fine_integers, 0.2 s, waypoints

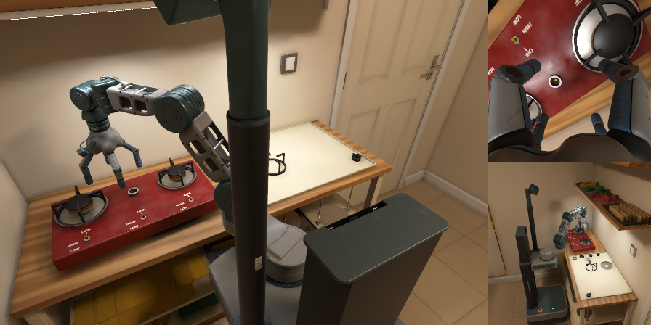R 537 357 161, 1 1 -100, 99 14 1, 137, tips 0 -78 158, 78 0 158, 0 79 158, -78 0 157. Base. Camera -341 304 711, 74 -35 -57, -45 -89 -3
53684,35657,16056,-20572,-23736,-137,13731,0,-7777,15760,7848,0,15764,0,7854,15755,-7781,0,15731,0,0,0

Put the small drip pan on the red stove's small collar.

54948,29469,16042,-20026,-24151,6,13417,0,-7750,15756,7747,0,15768,0,7734,15759,-7757,0,15737,-3,0,0
